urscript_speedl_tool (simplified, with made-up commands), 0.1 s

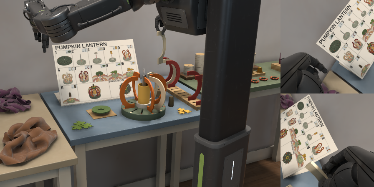R 108 345 1788, 0 100 -2, -86 0 51, 1, tips 12 33 105, 20 47 105, 5 46 106, -8 34 48, -18 34 44. L -388 361 1507, 0 100 0, 10 0 -100, 45, tips 13 0 104, 13 -79 105, 6 -37 62, -8 -34 55, -18 -32 50. Base. Camera 1472, 0 35 94, 100 -1 0

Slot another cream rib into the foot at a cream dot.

right: speedl(in_tool([0.095, 0.076, -0.048, 0.01, 0.08, -0.71]), a=5)
right: rq_move(255)
right: set_thumb([0.000, 0.000, 0.000])
right: set_index([0.000, 0.000, 0.000])
right: set_middle([0.000, 0.000, 0.000])
right: set_ring([0.000, 0.000, 0.000])
right: set_little([0.000, 0.000, 0.000])
left: speedl(in_tool([0.000, 0.000, 0.000, 0.00, 0.00, 0.00]), a=5)
left: rq_move(111)
left: set_thumb([0.000, 0.000, 0.000])
left: set_index([0.000, 0.000, 0.000])
left: set_middle([0.000, 0.000, 0.000])
left: set_ring([0.000, 0.000, 0.000])
left: set_little([0.000, 0.000, 0.000])
set_base([0.000, 0.000, 0.00])
